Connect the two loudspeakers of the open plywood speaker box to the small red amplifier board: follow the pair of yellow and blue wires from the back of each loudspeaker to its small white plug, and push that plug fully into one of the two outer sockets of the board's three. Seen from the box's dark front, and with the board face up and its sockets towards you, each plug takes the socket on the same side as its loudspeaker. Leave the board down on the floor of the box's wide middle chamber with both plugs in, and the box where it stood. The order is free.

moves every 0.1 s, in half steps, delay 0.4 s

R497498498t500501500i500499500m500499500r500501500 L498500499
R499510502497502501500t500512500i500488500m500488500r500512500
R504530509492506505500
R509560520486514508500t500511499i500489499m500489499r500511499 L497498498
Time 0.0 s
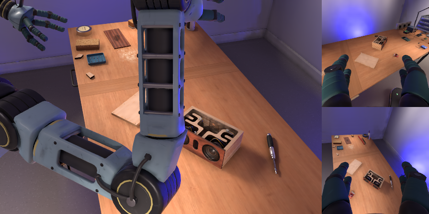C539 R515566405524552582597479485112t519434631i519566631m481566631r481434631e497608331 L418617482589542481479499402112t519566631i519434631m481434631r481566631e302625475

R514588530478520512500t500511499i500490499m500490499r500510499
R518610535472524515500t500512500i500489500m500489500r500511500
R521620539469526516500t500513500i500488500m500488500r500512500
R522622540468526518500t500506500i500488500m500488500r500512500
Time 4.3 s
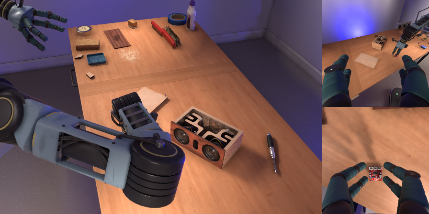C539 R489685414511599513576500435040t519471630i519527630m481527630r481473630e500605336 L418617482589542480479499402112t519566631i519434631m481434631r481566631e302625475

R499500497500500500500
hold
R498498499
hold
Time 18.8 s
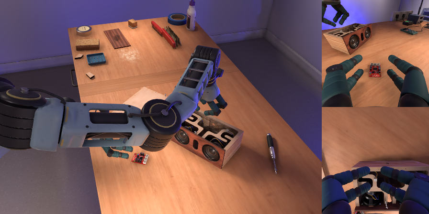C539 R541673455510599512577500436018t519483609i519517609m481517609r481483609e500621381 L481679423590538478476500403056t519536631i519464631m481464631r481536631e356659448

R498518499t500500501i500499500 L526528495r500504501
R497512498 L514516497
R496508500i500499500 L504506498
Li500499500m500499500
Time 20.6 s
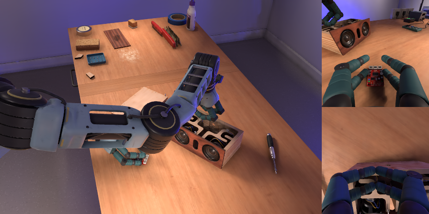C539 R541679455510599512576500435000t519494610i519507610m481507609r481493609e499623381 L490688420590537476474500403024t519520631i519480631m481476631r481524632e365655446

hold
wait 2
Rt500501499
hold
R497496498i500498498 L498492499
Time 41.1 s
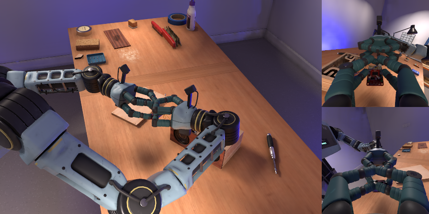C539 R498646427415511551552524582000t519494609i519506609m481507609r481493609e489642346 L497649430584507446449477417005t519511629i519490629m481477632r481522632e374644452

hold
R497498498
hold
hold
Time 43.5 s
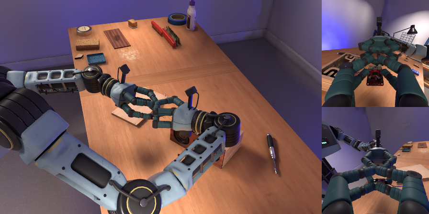C539 R499646426415511551552524582000t519494609i519506609m481507609r481493609e489642346 L497649430584507446449477417005t519511629i519490629m481477632r481522632e374644452

hold
hold
hold
hold
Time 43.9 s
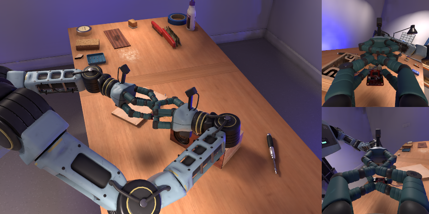C539 R499647426415511551552524582000t519494609i519506609m481507609r481493609e489642346 L497649430584507446449477417005t519511629i519490629m481477632r481522632e374644452

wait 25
R498498499t500497500i500502499m500501499r500499499
Rt500490500i500509500m500508500r500492500
Rt500487500i500513500m500512500r500488500
hold
hold
Rm500503500r500497500
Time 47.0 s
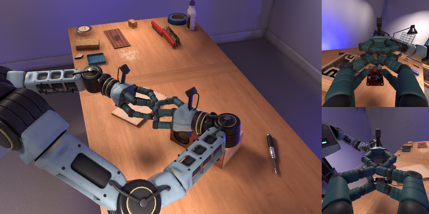C539 R499647426415511551552524582000t519493609i519508608m481508609r481492609e489642346 L497649430584507446449477417005t519511629i519490629m481477632r481522632e374644452

hold
R498498499
R502496497496502502500
R509496494491506506500
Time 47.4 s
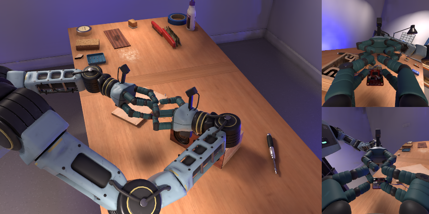C539 R499647426415511551552524582022t519481609i519519609m481519609r481481609e489642346 L497649430584507446449477417005t519511629i519490629m481477632r481522632e374644452

R514494492484510511500
R517496492476514516500
R511498493471516520500
R506502494467518522500
R502504497466520524500
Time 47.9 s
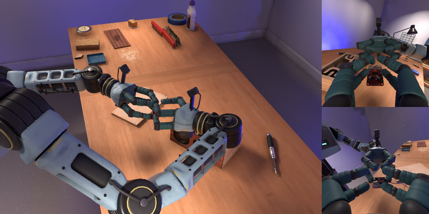C539 R500646426416511553553527580023t519481609i519520609m481519609r481481609e489642346 L497649430584507446449477417005t519511629i519490629m481477632r481522632e374644452

R499504497464520525500
R499506497464522525500
R499506497464520525500
R499506497464522525500
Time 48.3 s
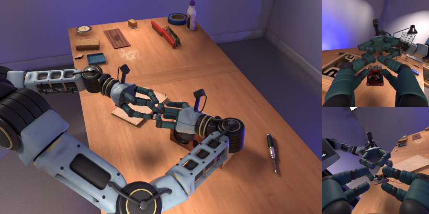C539 R502647425419511558556546569023t519481609i519520609m481519609r481480609e489641343 L497649430584507446449477417005t519511629i519490629m481477632r481522632e374644452

R499506497465520526500
R499506497465520526500
R499506497465520526500e498478473
R499506497464520525500
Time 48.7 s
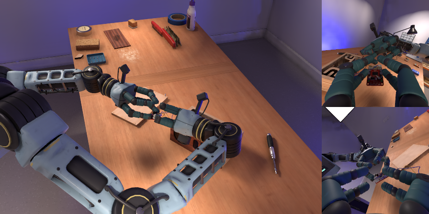C539 R503648425425513565555566551023t519481609i519520609m481519609r481480609e488639337 L497649430584507446449477417005t519511629i519490629m481477632r481522632e374644452

R499506497464522525500
R499504497464522525500
R499504497464520525500
R499504497464520525500
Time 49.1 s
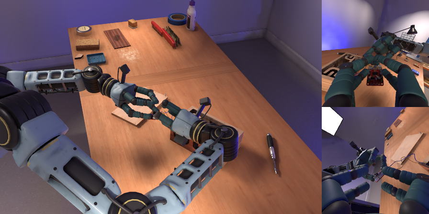C539 R504649425431516571549582529023t519481609i519520609m481519609r481480609e487637333 L497649430584507446449477417005t519511629i519490629m481477632r481522632e374644452

R498506499464520525500
R498506499464520525500
R497506501466520524500
R495506504468518520500
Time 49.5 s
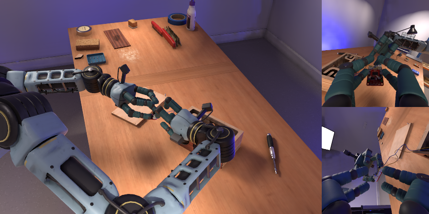C539 R504650425437522574539592505023t519481609i519520609m481519609r481480609e487633328 L497649430584507446449477417005t519511629i519490629m481477632r481522632e374644452

R492508509472516518500
R485510517479512515500
R483512520484510511500
R482510517488506509500
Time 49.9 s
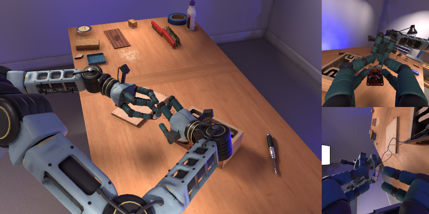C539 R505652425442529576525595482023t519481609i519520609m481519609r481480609e486630325 L497649430584507446449477417005t519511629i519490629m481477632r481522632e374644452

R487506513492504505500
R491504506496504502500
hold
R496500500
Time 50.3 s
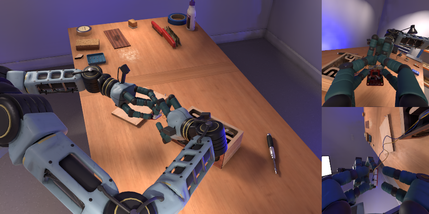C539 R503654427445534576515594469023t519481609i519520609m481519609r481480609e487627324 L497649430584507446449477417005t519511629i519490629m481477632r481522632e374644452

R496498500500500500500
hold
hold
hold
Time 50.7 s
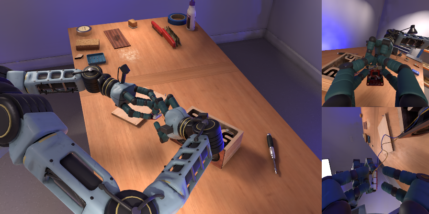C539 R502655429446535576513593466023t519481609i519520609m481519609r481480609e488626325 L497649430584507446449477417005t519511629i519490629m481477632r481522632e374644452

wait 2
Rt500501500i500499500m500499500r500501500
Rt500505500i500495500m500495500r500505500
hold
Rt500505500i500495500m500495500r500505500
Rt500505500i500495500m500495500r500505500
Rt500505500i500495500m500495500r500505500
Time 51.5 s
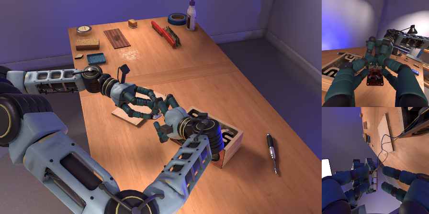C539 R502655429445535576513593466023t519481609i519520609m481519609r481481609e488626325 L497649430584507446449477417005t519511629i519490629m481477632r481522632e374644452

Rt500505500i500495500m500500499r500501500
Rt500505500i500495500m500501499r500500499
Rt500505500i500495500
Rt500505500i500495500
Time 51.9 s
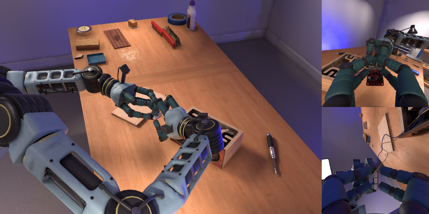C539 R502655429445535576513593466010t519487609i519514609m481514609r481486609e488626325 L497649430584507446449477417005t519511629i519490629m481477632r481522632e374644452

Rt500505500i500495500
Rt500505500i500495500
Rt500505499i500494499
Ri500493498
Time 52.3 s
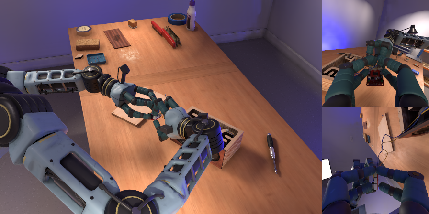C539 R502655429445535576513593466000t519493609i519508609m481514609r481486609e488626325 L497649430584507446449477417005t519511629i519490629m481477632r481522632e374644452

Rt500503497i500496496m500498499r500502499
Rt500505495i500492493m500494497r500506497
Rt500508493i500489490m500491495r500509494
Rt500508493i500488490m500491494r500510493
hold
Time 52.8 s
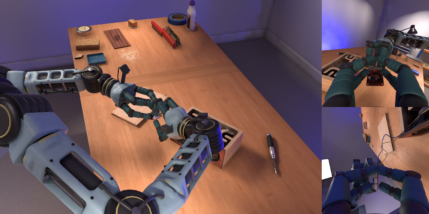C539 R502655429445535576513593466000t519496612i519507612m481514609r481486609e488626325 L497649430584507446449477417005t519511629i519490629m481477632r481522632e374644452

Rr500509494
Rt500508494
hold
hold
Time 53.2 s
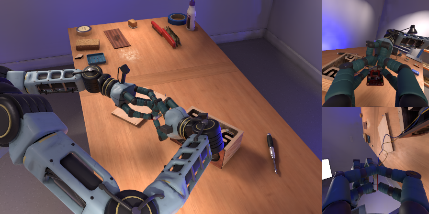C539 R502655429445535576513593466000t519497610i519507610m481511608r481488608e488626325 L497649430584507446449477417005t519511629i519490629m481477632r481522632e374644452

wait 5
Re497514505
Re484544511
Re471572520
Re464590532
R498498499e459594543
Rt500507494i500489491m500493495r500508494e463582545
Rt500500497i500496495m500497498r500504497 Li500501500
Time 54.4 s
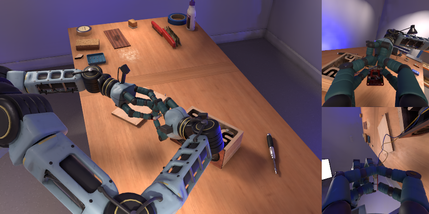C539 R502655429445535576513593466000t519497610i519507610m481511608r481488608e487629325 L497649430584507446449477417005t519511629i519490629m481477632r481522632e374644452

Rt500491498i500506497m500503500r500498499
Rt500487499i500511499m500506501r500495500
Rm500506501r500495500
Rr500496501 Lm500514496
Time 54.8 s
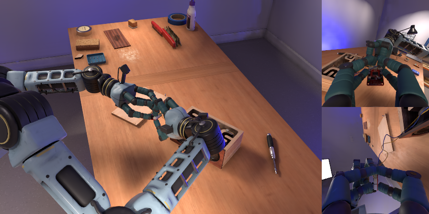C539 R502655429446535576513593466000t519496610i519507610m481511608r481488609e480643330 L497649430584507446449477417005t519511629i519490629m481477632r481523632e374644452

Rm500502500r500498500
hold
R498496496t500499500
R502494489
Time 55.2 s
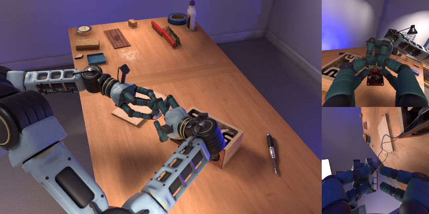C539 R502655429445535576512593466016t519484609i519516609m481517609r481483609e479646332 L497649430584507446449477417004t519511629i519491629m481477632r481522632e374644452

R509490482
R517486473498500499500m500499500r500501500
R527486472494504499500
R535490477485512498500
R542498489476520497500
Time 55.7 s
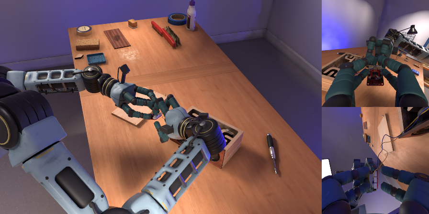C539 R502654428445535576513593466019t519482609i519518609m481518609r481482609e479646332 L497649430584507446449477417004t519511629i519491629m481477632r481522632e374644452

R548502499470526495500
R551508506465530495500
R551508508464532494500
R550508510462534493500
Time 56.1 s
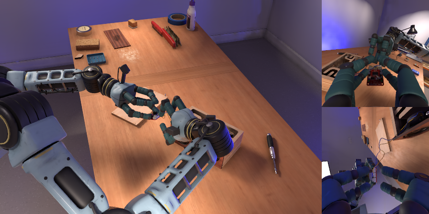C539 R507653424448539576512591461019t519482609i519518609m481517609r481483609e480644331 L497649430584507446449477417004t519511629i519491629m481477632r481522632e374644452

R550508510462534493500
R550508510462534493500
R553508509462534493500e536456518
R552508511462534493500e537452523
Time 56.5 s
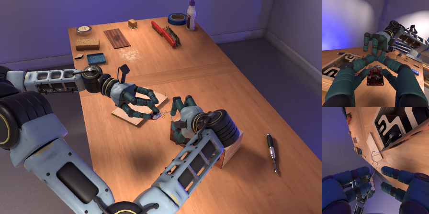C539 R516655425462555574506582443019t519482609i519518609m481517609r481483609e484638329 L497649430584507446449477417004t519511629i519491629m481477632r481522632e374644452

R552508511464534494500
R551508513464532494500
R550510510464532494500
R552510507462532493500e537432542
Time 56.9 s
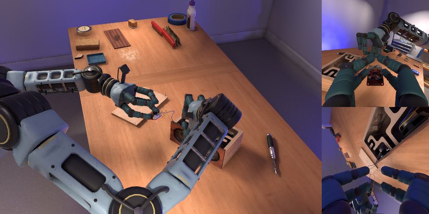C539 R526657427477571566496567426019t519482609i519518609m481517609r481483609e490630330 L497649430584507446449477417004t519511629i519491629m481477632r481522632e374644452

R554508503462534493500e528480557
R555508506463534491500
R555508510463534491500
R552510516462532493500
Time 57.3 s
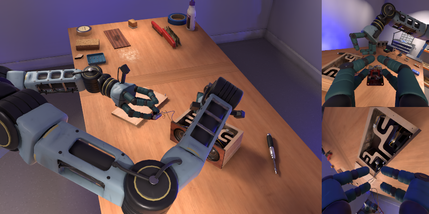C539 R535659429490584553484551415019t519482609i519518609m481517609r481483609e497619335 L497649430584507446449477417004t519511629i519491629m481477632r481522632e374644452

R551508517462532493500
R548508518462532493500
R549510516460532492500
R549510516460532492500
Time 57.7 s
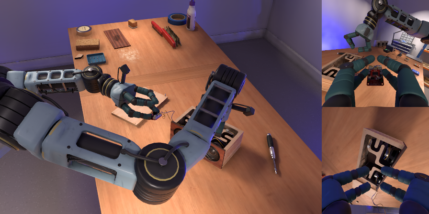C539 R545662429501594535468533411019t519482609i519518609m481517609r481483609e501618345 L497649429584507446449477417004t519511629i519491629m481477632r481522632e374644452

R549512516462532493500
R543514515465528492500
R531526510474522493500
R517536506481514493500
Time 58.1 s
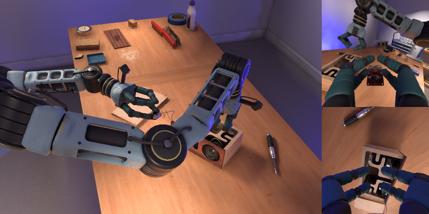C539 R554664431508599513453515413019t519482609i519518609m481517609r481483609e502622362 L497649430584507446449477417004t519511629i519491629m481477632r481522632e374644452

R505540503
R499534502
hold
R496508500
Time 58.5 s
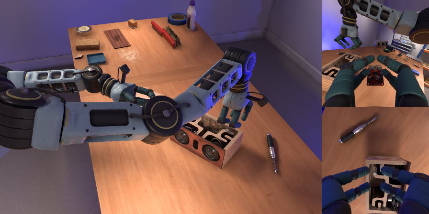C539 R562667433511599494440501420019t519482609i519518609m481517609r481483609e500618382 L497649430584507446449477417004t519511629i519491629m481477632r481522632e374644452

hold
hold
hold
hold
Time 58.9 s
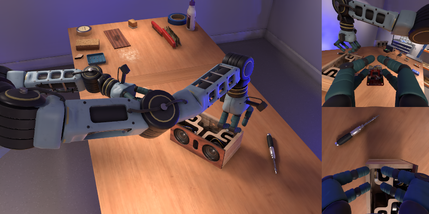C539 R563673433513599490438500421019t519482609i519518609m481517609r481483609e499618387 L497649430584507446449477417004t519511629i519491629m481477632r481522632e374644452

hold
R494498499
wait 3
R495502497t500505500i500495500m500495500r500505500
R493506496
R493514496501502503500t500505500i500495500m500495500
R492520495t500501500i500499499m500499500r500501500
R492520497t500502499i500496498m500497498r500503498
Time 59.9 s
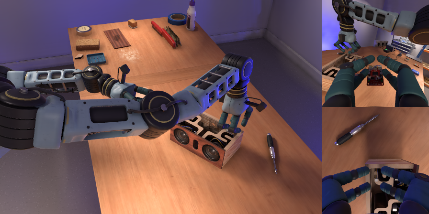C539 R563673433513599490438500421019t519482609i519518609m481517609r481483609e499619386 L497649430584507446449477417004t519511629i519491629m481477632r481522632e374644452

R492518497500502500500t500501499i500498499m500499499r500501499
R494512499t500503499i500496498m500496498r500504498
R495508497t500504498i500494497m500494497r500506497
Rt500499501i500501501m500501501r500499501
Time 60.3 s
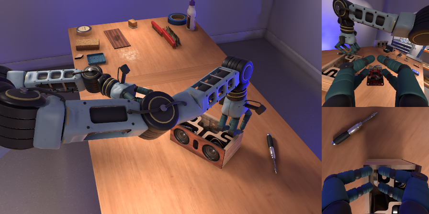C539 R562676433512599490438500422009t519487609i519513609m481512609r481487609e498619387 L497649430584507446449477417004t519511629i519491629m481477632r481522632e374644452

Rt500501500i500499500m500499500r500501500
Rt500499502i500503503m500503503r500498503
hold
hold
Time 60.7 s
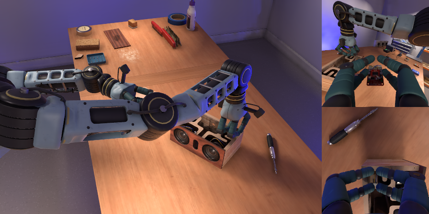C539 R562678433512599490437500422001t519491607i519508606m481508606r481492606e498620387 L497649430584507446449477417004t519511629i519491629m481477632r481522632e374644452

hold
Rt500505500i500495500m500495500r500505500
hold
Rt500505500i500495500m500495500r500505500
Rt500501499i500498499m500498499r500502499
R496496500t500501499i500498498m500497498r500503498
R496492500t500501498
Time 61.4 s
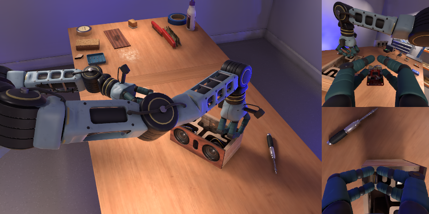C539 R562679433512599490437500422000t519492609i519509609m481509609r481492609e498620387 L497649430584507446449477417004t519511629i519491629m481477632r481522632e374644452

R496478500i500498498
R495460497
R495448497
R495446497
R497458498
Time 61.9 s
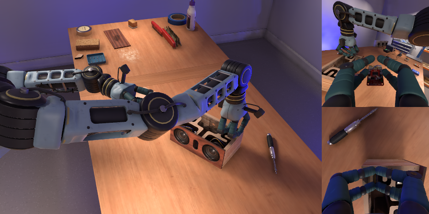C539 R562678433512599490437500422000t519494609i519507609m481507610r481493610e498620387 L497649430584507446449477417004t519511629i519491629m481477632r481522632e374644452

R497474498
hold
hold
hold
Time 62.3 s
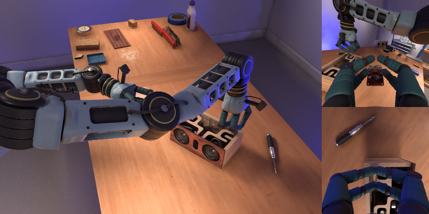C539 R562671433512599490437500422000t519494609i519507609m481507610r481493610e499618385 L497649430584507446449477417004t519511629i519491629m481477632r481522632e374644452

hold
R494476499
R494454499
R492430497501494498500
R489424495502486497500
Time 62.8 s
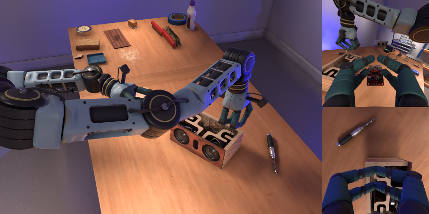C539 R562669433512599490437500422000t519494609i519507609m481507610r481493610e499617385 L497649430584507446449477417004t519511629i519491629m481477632r481522632e374644452

R484438495503474495500
R480460495506464494500
R475478494507456493500
R474486496507454493500e505522447
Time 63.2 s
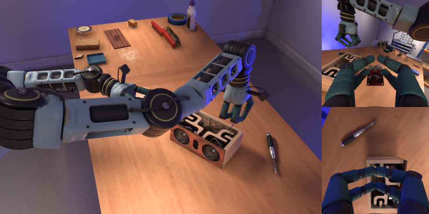C539 R562661433512599491439500421000t519494609i519507609m481507610r481493610e500616385 L497649430584507446449477417004t519511629i519491629m481477632r481522632e374644452

R473488495505452492500i500499499e505516447
R474488496507452493500t500500499e502512447
R474488496507452493500
R474488496507452493500
